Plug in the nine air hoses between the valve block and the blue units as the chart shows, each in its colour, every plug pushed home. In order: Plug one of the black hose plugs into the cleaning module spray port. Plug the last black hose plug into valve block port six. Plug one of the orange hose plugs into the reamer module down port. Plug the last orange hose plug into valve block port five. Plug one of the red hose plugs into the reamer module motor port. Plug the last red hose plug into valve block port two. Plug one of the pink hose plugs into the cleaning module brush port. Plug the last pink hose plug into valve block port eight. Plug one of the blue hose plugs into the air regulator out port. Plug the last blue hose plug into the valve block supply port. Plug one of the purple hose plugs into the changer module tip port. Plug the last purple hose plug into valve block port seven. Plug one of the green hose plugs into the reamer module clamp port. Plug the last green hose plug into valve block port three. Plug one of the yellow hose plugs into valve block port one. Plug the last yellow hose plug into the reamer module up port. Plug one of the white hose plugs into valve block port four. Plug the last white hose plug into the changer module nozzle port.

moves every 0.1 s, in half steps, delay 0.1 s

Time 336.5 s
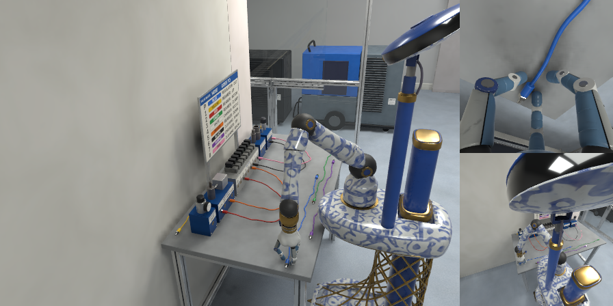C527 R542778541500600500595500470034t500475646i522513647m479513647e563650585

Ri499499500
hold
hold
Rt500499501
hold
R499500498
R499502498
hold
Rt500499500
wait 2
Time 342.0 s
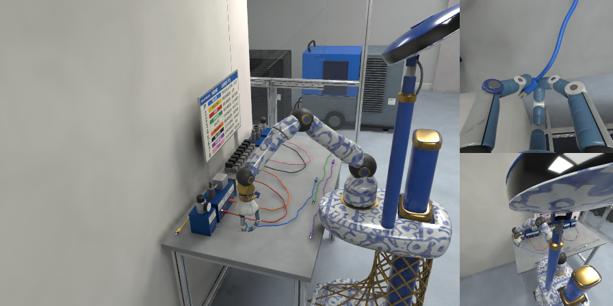C527 R498752563498600499541500409008t500484646i508508644m496507642e561651598

R444510561501536502500t500523487i477484482m516485486
R452516568500536503500t500526484i474482478m519483482
R459526570500538503500t500526485i475482479m519484483
R462536567501538502500t500522488i479485483m515486487
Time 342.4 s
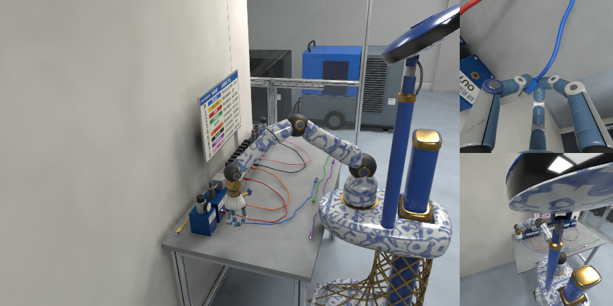C527 R487754577497600499515500401007t500484646i508508644m496507642e557658601

R461546557501538502500t500523486i477484481m517485485
R457550545501536502500
R462546529501528502500
R471536516503520503500t500526484i474482477m520483481
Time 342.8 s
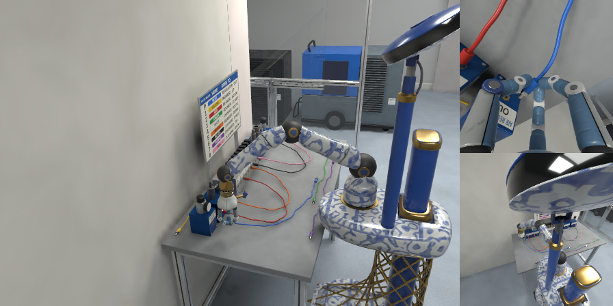C527 R478764588498600501489500401008t500484646i508508644m496507642e551669603

R485520507503512503500t500529482i471480474m523482478
Ri472481475m522482479
Rt500523487i478484482m516485486
Rt500522488i479485483m515486487
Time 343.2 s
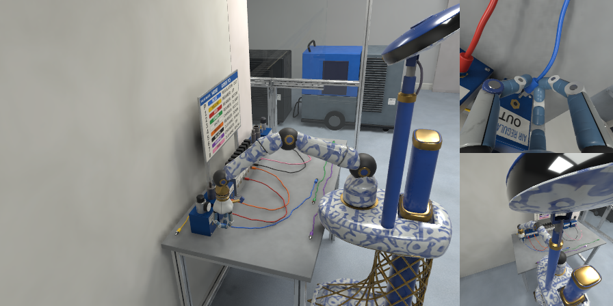C527 R475768590497600502481501402007t500484646i508508644m496508642e550671602

hold
hold
R493498501499500498500
R484496500497500497500
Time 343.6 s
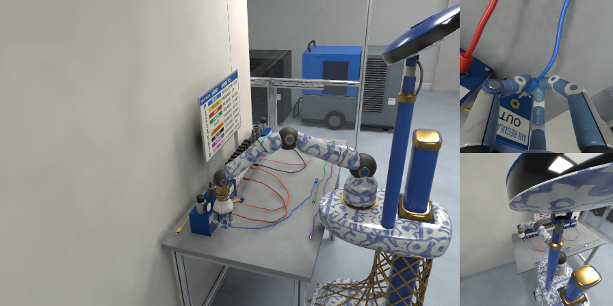C527 R475768590496600502482501402008t500484646i508508644m496507642e550672602

R481498502
R485500504
R488500504
R490500503501500502500
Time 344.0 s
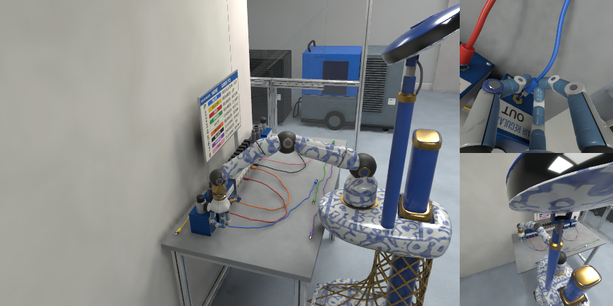C527 R472767590498600501482500402008t500484646i508508644m496507642e548676601

R493500504504500507500
R494500502506500513500
R497498503503500510500t500525485i475483479m518484483
Rt500524486i477484481m517485485
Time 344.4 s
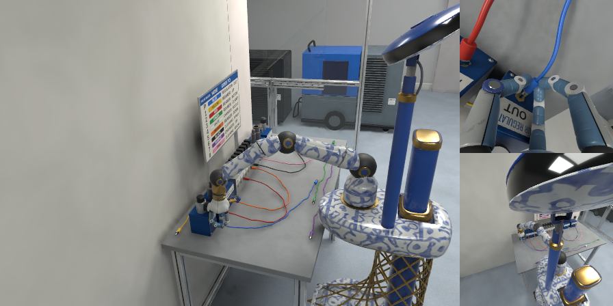C527 R470767591492600503482502402008t500484646i508508644m497507642e549673601

Rt500527484i474482478m520483482
Rt500529481i471480473m522482477
R497498500501500504500t500531480i470480471m524481476
R497498500506500513500
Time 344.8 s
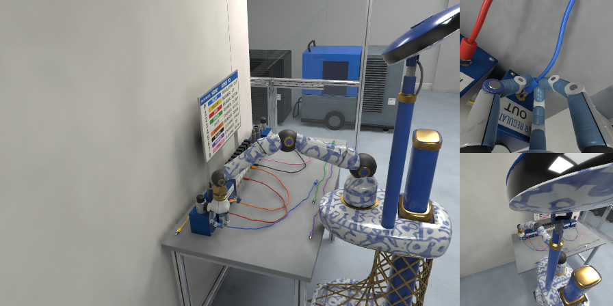C527 R470767591491600503482502402007t500484646i508508644m497507642e549673601

R500496500509502524500
R502494499510502528500
R500494500511502527500
R500494500511500527500
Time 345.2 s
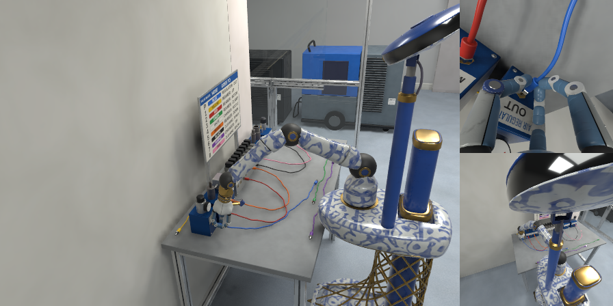C527 R470768591474596511480505402007t500484646i508508644m497508642e553664597

R498494501509500524500
R493494504502500506500
R487494506496500488500
R481494508494500487500
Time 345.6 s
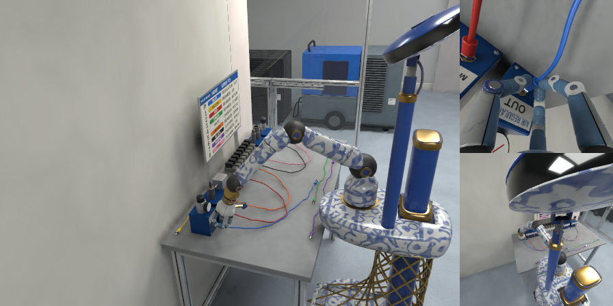C527 R469767591470595512479506402007t500484646i508508643m497508642e554662595

R481496508
R479496509
R476496509
R478496508
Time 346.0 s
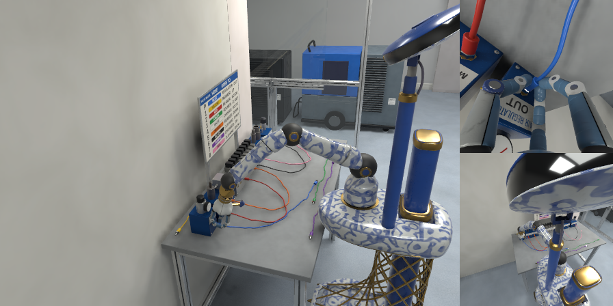C527 R468767592473596511479506402007t500484646i508508644m498508641e552665597

R484498503
R491498502
R500498500
R504498499
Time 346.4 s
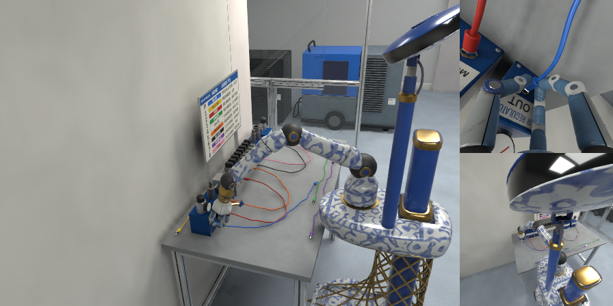C527 R468767592472595511479506402007t500484646i508507644m498508642e553664597

R504498499
R504498499
hold
hold
Rt500528482i473481476m522483479
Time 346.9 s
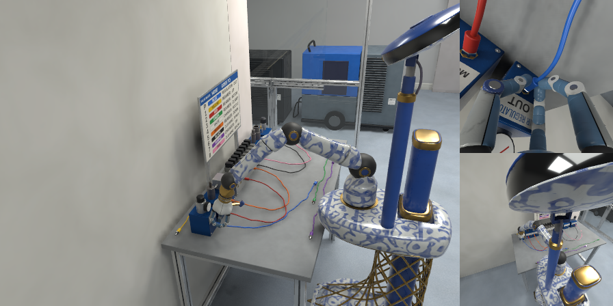C527 R468767592472595511480505402007t500484646i508507643m497508642e553664597

R502498499t500516492i486489490m509491492
Rt500501499i503499501m493501502
Rt500496501i510503503m486505505
Rt500496500i511503503m487504504
Rt500497500i512503503m488503503
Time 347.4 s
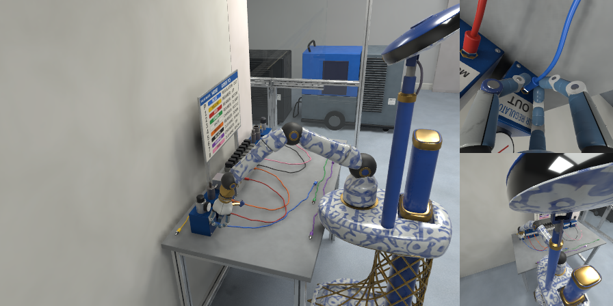C527 R468767591472595511480506402018t500480647i514509646m489511645e553663597

Ri508502502m490501502
Ri501501500m491500502
Ri498500500m491499502
Rt500501500m491499501
hold
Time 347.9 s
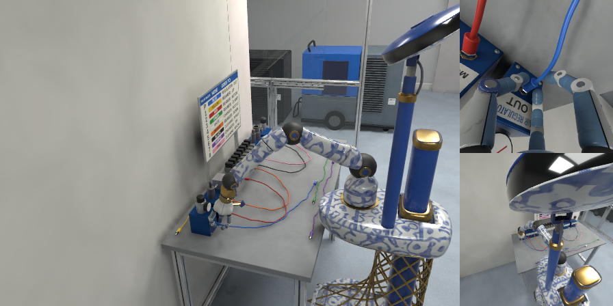C527 R469767591472595511480506402025t500479646i518511647m484511646e553663597

Rm492499501
Rm492499501
hold
Rm492499501
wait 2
R509478498499508498500t500496500i503502500m488501501
R527458496497514497500m487502501
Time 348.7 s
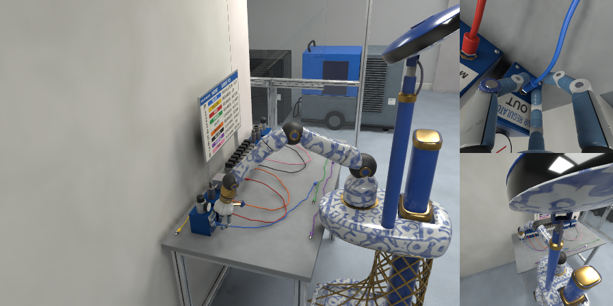C527 R469765591471595512479506402028t500479646i518511647m479510647e554662596

R556448506498524494500m490502500
R579452524498530494500m501502500
R590462540496534493500m506501499
R593474553496536493500m507500499
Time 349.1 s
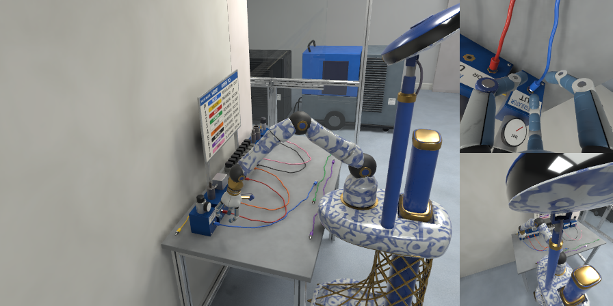C527 R484756595477596515461505408036t500476646i521512647m474513647e564648596

R591486560496536493500
R589494562496536493500
R588498567496536493500
R587500569495536494500m501500500
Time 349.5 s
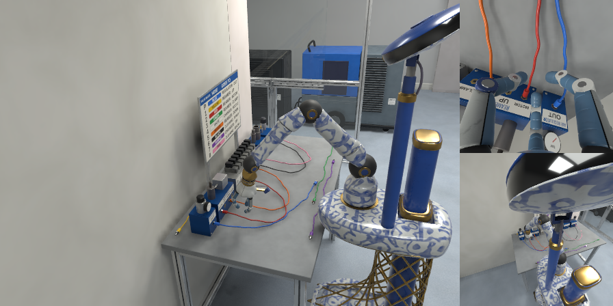C527 R503754608484597517439504421033t500476646i521513647m478512646e573639599

R587500569495536494500
R586502567496536495500
R587502569496536495500
R586502567496534495500
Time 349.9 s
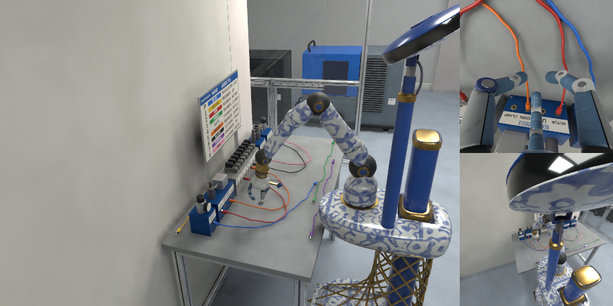C527 R522755622491598517420503440033t500476646i521513647m478512646e582634603

R586502567495534497500
R586502567495534497500
R586502567495536497500
R586502567495536497500
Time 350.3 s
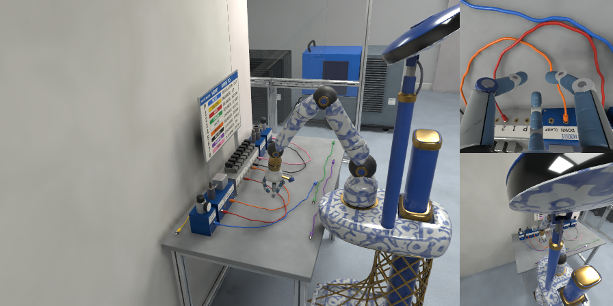C527 R540755636496599514408502462033t500476646i521513647m478512646e590630608

R586502567493536498500
R586502567493534498500
R586502567496534498500
R584502565496534498500
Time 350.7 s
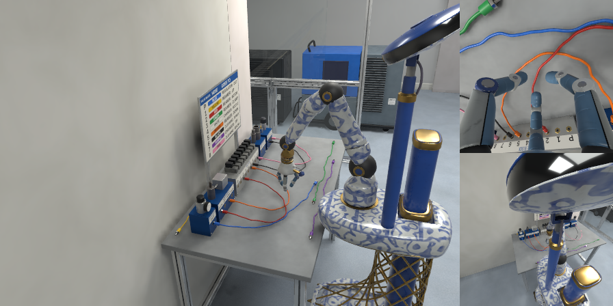C527 R558756650500599510401501486033t500476646i521513647m478512646e597629615

R584502565494536499500
R584502565494534499500
R586504567494534499500
R584506568496534501500
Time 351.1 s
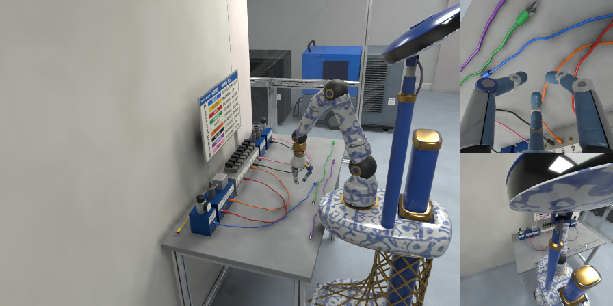C527 R577757664502600505401501511033t500476646i521513647m478512646e603629622

R584510568496536501500
R583514564496534501500
R576524559496532501500
R566534552497530503500
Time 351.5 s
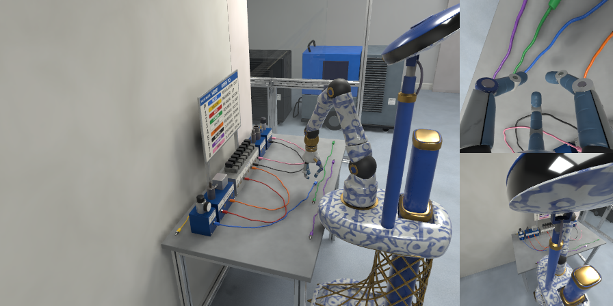C527 R594760677501600501407501536033t500476646i521513647m478512646e609632632

R541540531498524501500
R517536512500516500500
R504522502500508500500
hold
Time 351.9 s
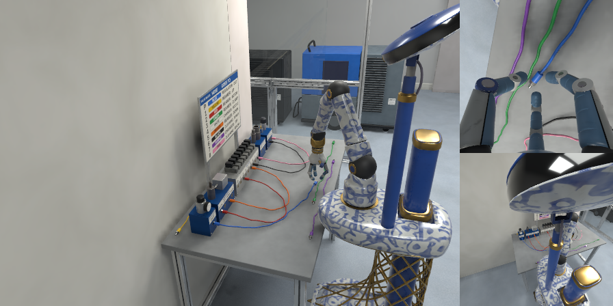C527 R600767682500600499412500547033t500476646i521513647m478512646e609636639

R500500500
hold
R496502501501500502500
R490516510509500514500
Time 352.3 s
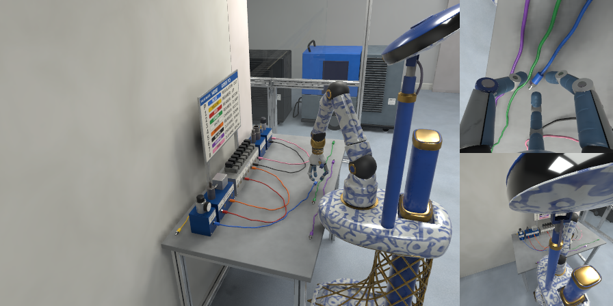C527 R600767682500600500412500548033t500476646i521513647m478512646e609637639

R484528518513502525500
R490530516511502520500
R494524508
R487514506
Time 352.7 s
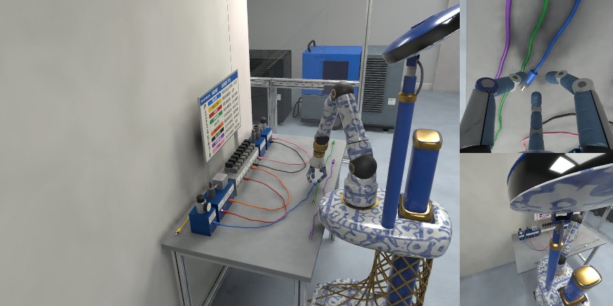C527 R597773685488599506413487548033t500476646i521513647m479512646e616639645

R479506512
R477500513
R482500510
R495500507498496494500
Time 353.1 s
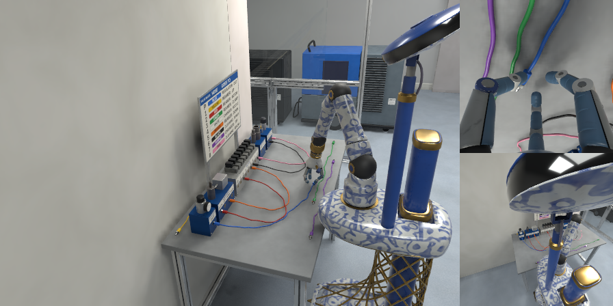C527 R593774687488599507413487548033t500476646i521513647m479512646e613641646

R505502503493490488500
R508502504492488484500
R510504502492490484500
R506510501496494488500
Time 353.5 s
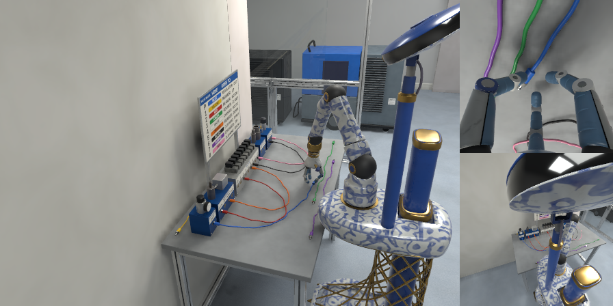C527 R594774688498600501409498542033t500476646i521513647m479512646e607643646

R503516500
R500516500
R500514500
hold
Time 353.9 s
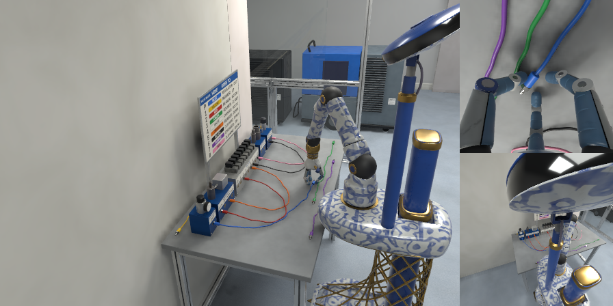C527 R595778688500600500409500541033t500476646i521512647m479512646e605645648

hold
Rt500503500i498499500m502499500
Rt500505500i496497500m504498500
hold
Rt500505500i496498500m504498500
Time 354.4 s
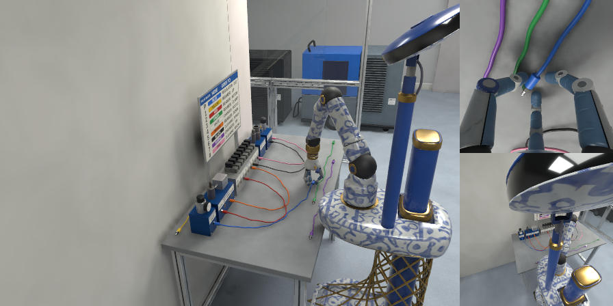C527 R595778688500600500409500541027t500479647i519511646m481511646e605645648

Rt500505500i496498500m504498500
Rt500501500i496498500
Rt500501500i499499500m500499500
Rt500513494i485491492m514491492
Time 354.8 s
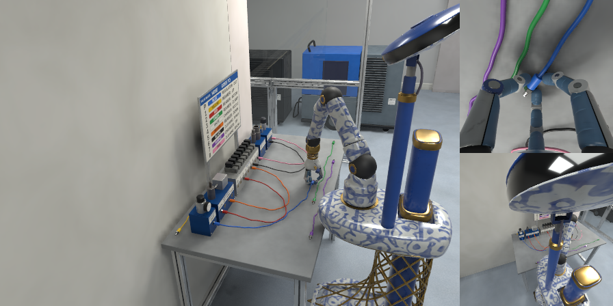C527 R595777688500600500409500541022t500481647i516509647m483510647e605645648

Rt500525486i472484480m527484480
Rt500532479i465479469m534480471
Rm527482476
Ri472478473
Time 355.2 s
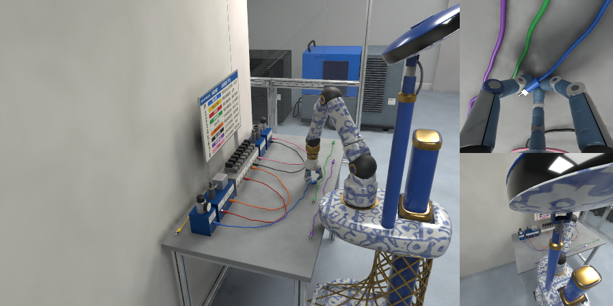C527 R595778688500600500409500541009t500484646i507510643m496508641e605645648

Rt500526484i477481480m518484484
Rt500524486i480482483m516486486
Rt500522488i481483485m514487488
R498498501500498500500
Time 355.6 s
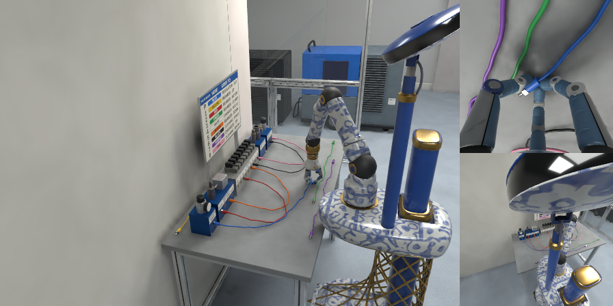C527 R595778688500600500409500541009t500484646i508510644m496508641e605645648

R494478502500492500500
R487456506500486500500
R479440506500476500500
R471434508500468500500
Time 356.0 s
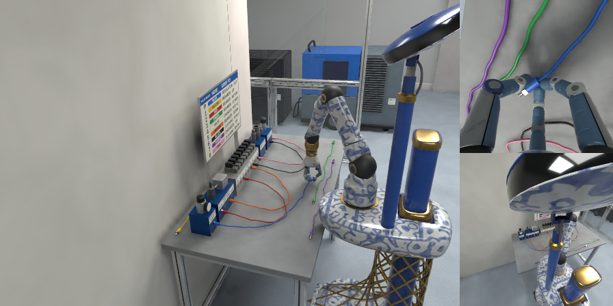C527 R592770689500600500405500531009t500484646i508510644m496508641e606641644

R461438509500464500500t500524486i479482482m516485486
R453446505500464500500t500527483i476480478m519484482
R444454504500464500500t500526484i476480479m518484483
R438462504500464500500t500523487i480483484m515486488
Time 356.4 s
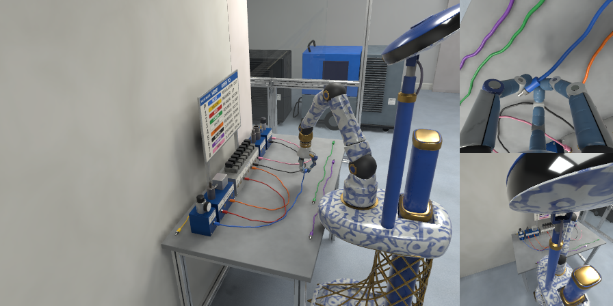C527 R583758690500600501400500505009t500484646i507510644m496508641e606637638

R431470504500462500500
R429478504501464502500
R429486501501464502500
R426490498500464500500
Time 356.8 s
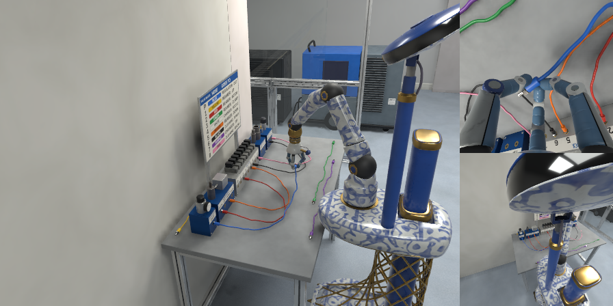C527 R568753691500600501402501478009t500484646i508510644m496508642e602638638

R425492497500464500500
R425496494501464502500
R427498490501464502500
R429498486501464502500
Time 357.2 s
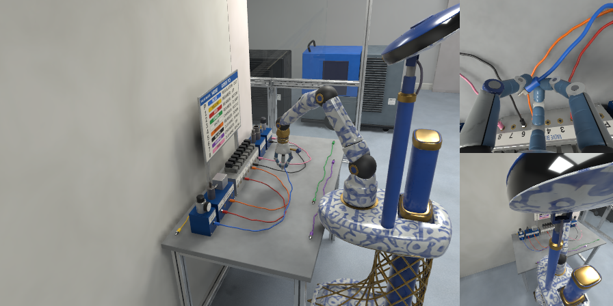C527 R552752689500600502412501453009t500484646i508510644m496508642e596642639

R428500478501464502500
R433504475501464502500
R432504468501462502500
R437506464501464502500
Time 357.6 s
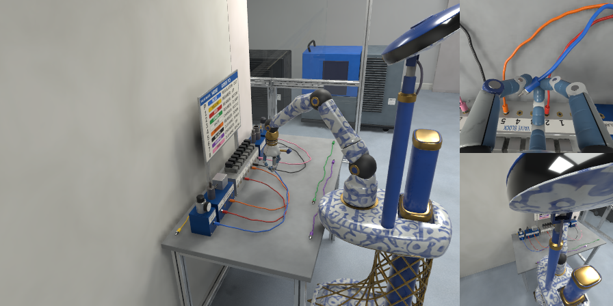C527 R537752684499600502428501431009t500484646i508510644m496508642e590645639

R441510456500464503500
R445512452500464503500
R448514449501464502500
R448516449501464502500
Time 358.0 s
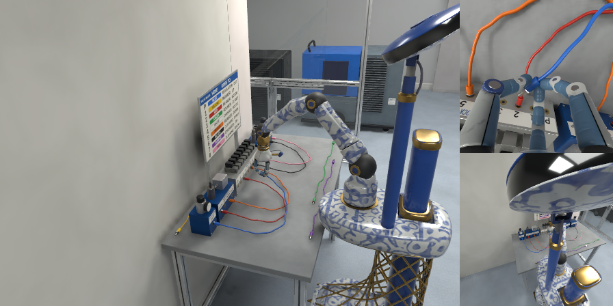C527 R525755674498600502449501414009t500484646i508510644m496508642e585648638

R449522454500464500500
R446528459500464500500
R445536470500464503500
R448542483500464503500
